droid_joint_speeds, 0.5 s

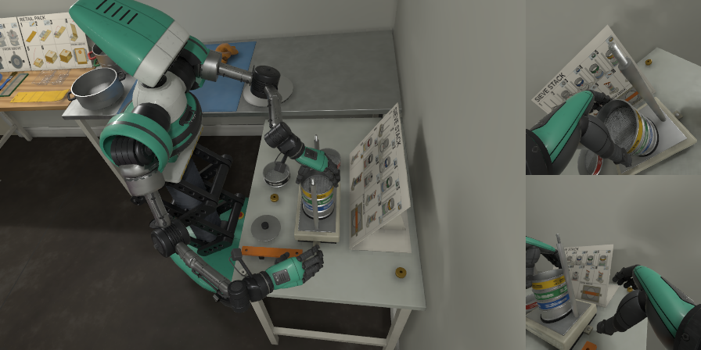R joints 17 23 29 85 89 -77 -26, 526 -346 172, 21 78 -58, 90 7 42, 84, tips 15 -3 124, 21 96 125, 4 96 125, -12 96 121, -27 96 106. L joints 78 4 -75 84 32 -90 73, 543 -105 189, 0 0 -100, -100 -3 0, 96, tips 14 14 122, 20 -107 124, 4 -105 125, -12 -101 122, -28 -101 104. Torso joints 232. Base. Camera 665 -812 1113, -25 60 -76, 97 21 -16

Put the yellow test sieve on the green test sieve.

[0.00, 0.00, 0.00, 0.00, 0.00, 0.00, 0.00, 0.13, 0.000, 0.000, 0.000, 0.000, 0.000, 0.000, 0.000, 0.000, 0.000, 0.000, 0.000, 0.000, 0.000, 0.000, 0.000, 0.01, 0.00, 0.01, 0.00, 0.01, -0.01, 0.00, 0.00, 0.002, 0.054, -0.010, 0.003, -0.039, -0.013, -0.001, -0.023, -0.004, -0.002, -0.012, -0.003, 0.000, -0.006, -0.005, 0.000, 0.000, 0.000, 0.000]
